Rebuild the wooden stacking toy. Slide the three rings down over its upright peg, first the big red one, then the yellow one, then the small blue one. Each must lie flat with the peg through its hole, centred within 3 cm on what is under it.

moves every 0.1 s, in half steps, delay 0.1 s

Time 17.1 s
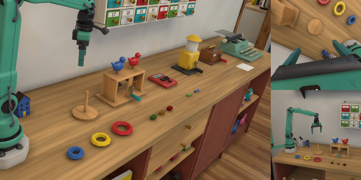C528 R466624534500600500507500400110

hold
R510510494497498501500
R526528487495496504500
R547550476491492509500
R566570468486488513500
R578584461486484517500
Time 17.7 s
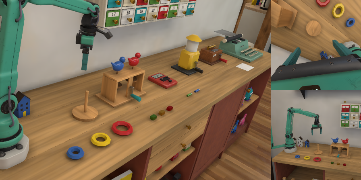C528 R472630531496600495510496401110

R585592458485482519500
R588596457487482523500
R588596457489482524500
R588596457491480525500
R587596459494480527500
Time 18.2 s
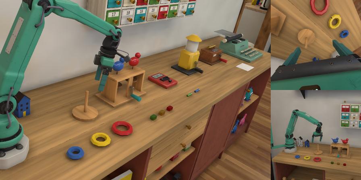C528 R490649523482597485524490404110

R587596459496478528500
R586596460498478529500
R583594461500480530500
R579588464501480528500
R569576470503484524500
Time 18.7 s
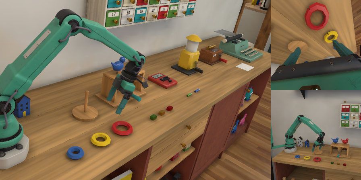C528 R507668514466592479540494409110

R555562475503486520500
R536544484504490514500
R521526491
hold
hold
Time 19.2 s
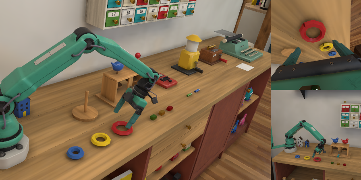C528 R515676511458588478546500411110

hold
R499502502
R503518506500500500500
R510538510
R512552511
R510558508
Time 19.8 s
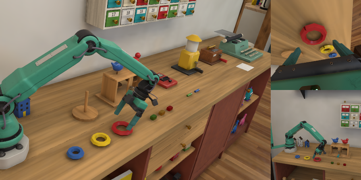C528 R516681512458588478547500412110

R504552505
R501542503
R502526501
R500512500
hold
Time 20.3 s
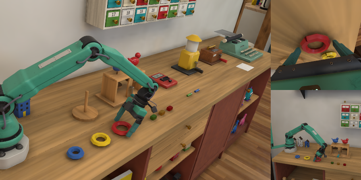C528 R517689512458588478547500412110

R500502500500500500460
R500500500500500500460
R500500500500500500460
R500500500500500500490
R500500500500500500490
R500500500500500500490
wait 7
R494476503500498500500
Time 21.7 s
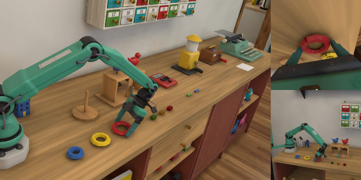C528 R517689512458588478547500412098

R484448507500496500500
R471416516500492500500
R459394521500490500500
R446384527500488500500
R435384531500484500500
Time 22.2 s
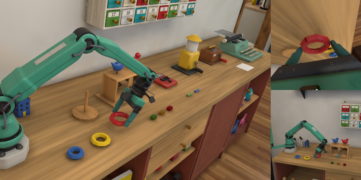C528 R511673516460588476551500414098

R422394539500480500500
R410408544499476502500
R397430551499474502500
R389452553499470502500
R389472553500468500500
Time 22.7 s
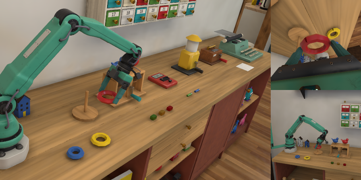C528 R492656525464588470565500424098

R395486550500468500500
R412494543500472500500
R432498533500478500500
R457500520
hold
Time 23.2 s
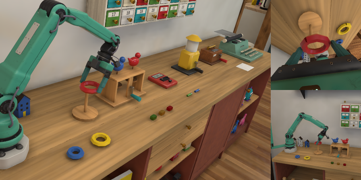C528 R474654534470588464577500436098

hold
hold
hold
R499518502499498502500
R497538501
R496564503
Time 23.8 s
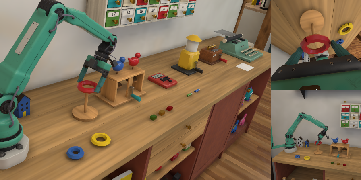C528 R474656534471588463578500438098

R497582501
R497596501
R498600499
R500594500
R500582500
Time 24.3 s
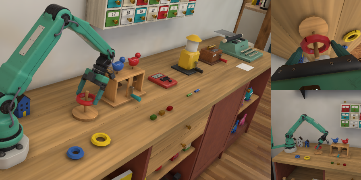C528 R473675534470588463578500438098

R500566500
R500552500
R500534500
R500520500501500498514
hold
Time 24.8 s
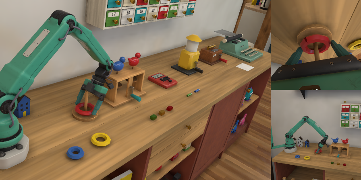C528 R473685534471588463578500438098

R500504500
hold
hold
hold
R500474500
R501446498
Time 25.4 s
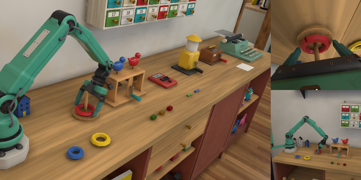C528 R473685534471588463578500438110

R503412495500500500500
R506392489500502500500
R511376481500506500500
R516372467500510500500
R524384447499516502500
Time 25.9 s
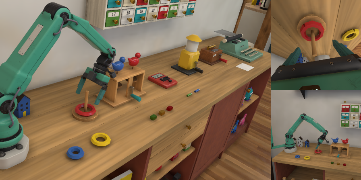C528 R475663531470589465577500436110

R535404428499522502500
R544444408499530502500
R551482395499536502500
R551524391499538502500
R551550395500536500496
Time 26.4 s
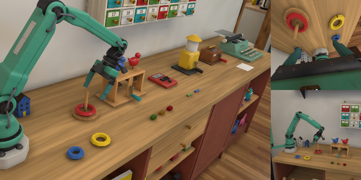C528 R484653513463588471562500422110

R548572401500536500500
R544584408500534500500
R541588417500530500500
R534586430500526500500
R526574444500522500500
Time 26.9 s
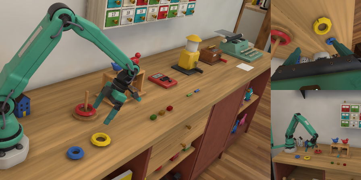C528 R493669494457588480543500410106

R520560459498516499500
R513538475
R507520488501506498500
hold
R500502500
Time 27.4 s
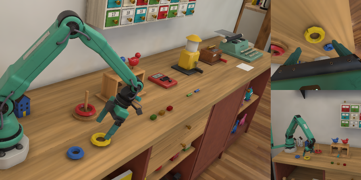C528 R496677488456588483536500407106

R499500502500500500500
hold
hold
hold
R498520499
R496540498
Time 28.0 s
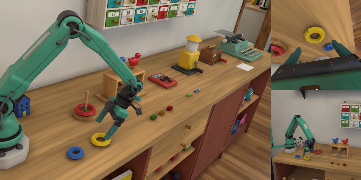C528 R496677489456588483536500407106

R496554498
R496556498500500500490
R498550499
R498540499
R500526500
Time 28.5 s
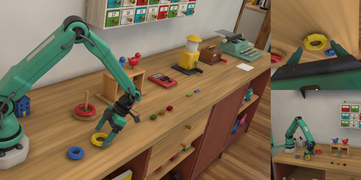C528 R495687488456588483536500407096

hold
hold
R500502500500500500460
R500500500500500500460
R500500500500500500490
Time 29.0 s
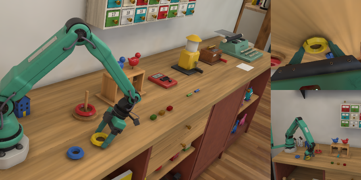C528 R495689488456588483536500407081

R501500498500500500490
R501500498500500500490
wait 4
R496480507500498500500
R492456514500496500500
R488428526500490500500
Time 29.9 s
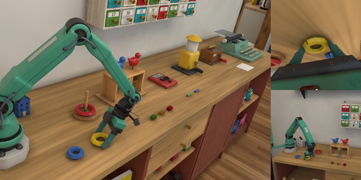C528 R495688489456588483536500407081

R482410536500488500500
R477398547500484500500
R472394555500480500500
R467400564500476500500
R464408574500472500500
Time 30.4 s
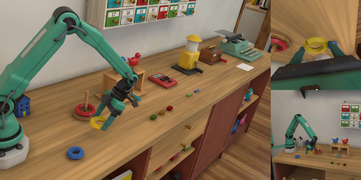C528 R491669497459588479546500411081

R458422584499470502500
R455438594499466502500
R452456599499464502500
R450474603500464500500
R452488599500466500500
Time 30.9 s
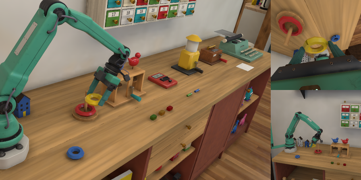C528 R482655516464588469564500423081

R456496592500470500500
R466498575500476500500
R473500558500482500500
R484500537502488501500
hold
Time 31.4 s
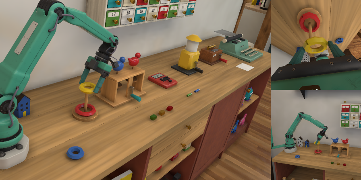C528 R473654533470588463577500436081

hold
hold
hold
R502514501
R502532501
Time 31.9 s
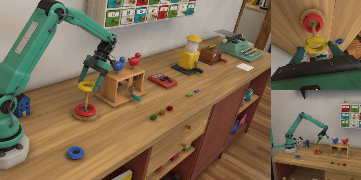C528 R473655534471588463579500438081

R502554501
R502568501
R500578500
R500580500
R500576500
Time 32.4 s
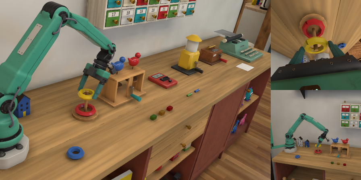C528 R473668534471588463579500438081

R500568500
R500556500
R500544500
R500530500
R499518502500500500519
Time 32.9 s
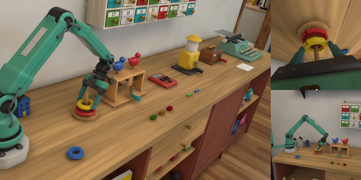C528 R473679534471588463579500438081

hold
hold
hold
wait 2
R500476496500502500500
R501452489
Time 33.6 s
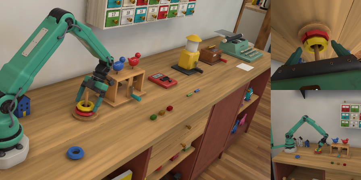C528 R473680534471588463579500438100

R501426469500506500500
R500416445500510500500
R501426416500518500500
R501444394500524500500
R501468377500530500500
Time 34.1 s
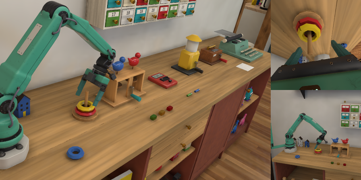C528 R474666525468588465574500433100

R501488370500532500500
R499504369500536500500
R498516371500538500500
R499526374498542499500
R498532375498544499490
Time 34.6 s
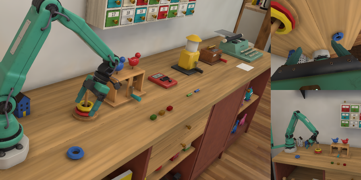C528 R474665498461589474556500417100

R498538378497546501500
R500540384499546502500
R499542394500544500500
R500540409498540499500
R499534427498534499500
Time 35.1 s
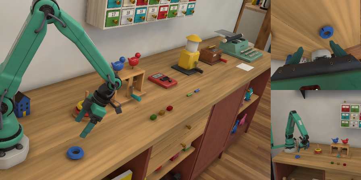C528 R475672474455588488528501404090

R501528444498526499500
R500518466498516499500
hold
hold
hold
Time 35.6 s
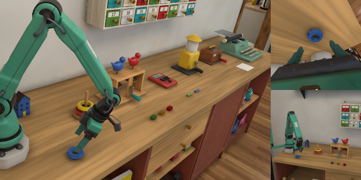C528 R475676464454588494513500401090

R499500502500500500500
R500500500
R498512499
R496530498500502500500
R495548497
R495556497
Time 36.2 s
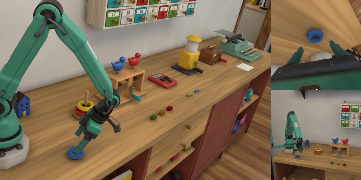C528 R475679464454588494513500401090

R496554498500500500490
R498546499
R498532499
R500520500
R500508500
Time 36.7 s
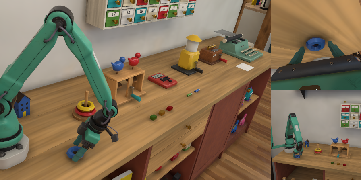C528 R474688464453588494512500401080

hold
R500500500500500500460
R500500500500500500460
R500500500500500500490
R500500500500500500490
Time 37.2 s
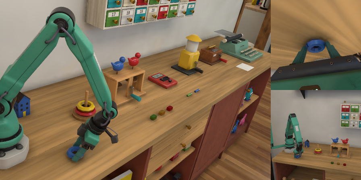C528 R474689464454588494512500401065

R500500500500500500490
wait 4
R499478511500496500500
R498456524500490500500
R499428543500482500500
R500412557500476500500
R500404571500468500500
R500402580500464500500
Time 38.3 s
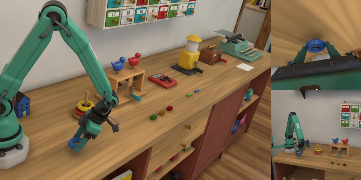C528 R474678471455589489522499403065

R500408591501462503500
R501418598501460503500
R500430607499458502500
R502440613502458501500
R501452619500460500500
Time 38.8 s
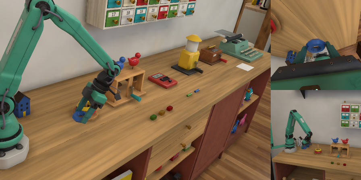C528 R473661491459588477548499413065

R502464622500462500500
R501478626500464500500
R503486627502466501500
R503494623502468501500
R504498614502474501500
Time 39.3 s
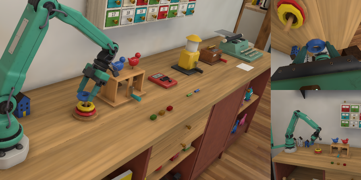C528 R473654517467588467570499428065

R504502596500480500500
R504504575500484500500
R502502547
R501502523
hold
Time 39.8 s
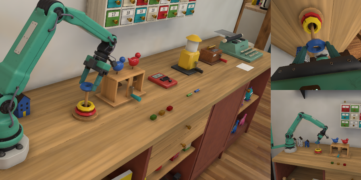C528 R473654534471588463578500437065

hold
hold
R502518501
R502536501
R502558501
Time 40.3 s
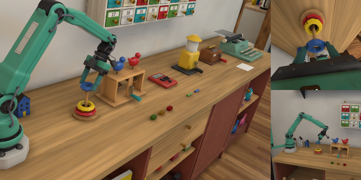C528 R473656534471588463578500438065

R502570501
R500574500
R500572500
R500562500
R500550500
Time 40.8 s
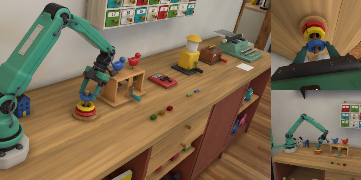C528 R473670534471588463578500438065

R500534500
R500520500500500500519
hold
hold
hold
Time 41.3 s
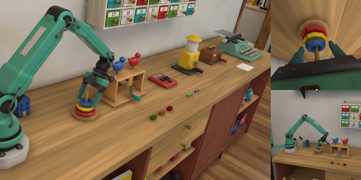C528 R473675534471588463578500438084

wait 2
R502478501500500500526
R503454504
R506422506
R507404508
R507390508
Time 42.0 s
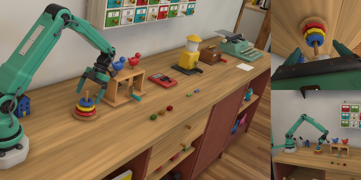C528 R474665535471588463578500438110

R507390508
R505402507
R504420505
R503450504
R502474501
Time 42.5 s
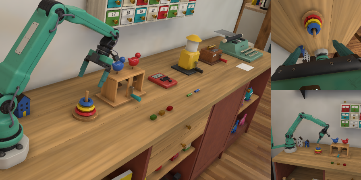C528 R475646537471588463578500438110

R500490500
hold
hold
hold
hold
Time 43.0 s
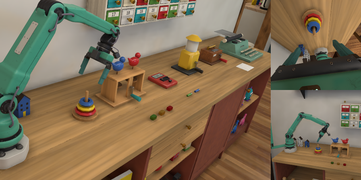C528 R475645537471588463578500438110

hold
hold
hold
hold
hold
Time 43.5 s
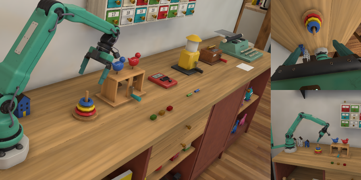C528 R475645537471588463578500438110

done
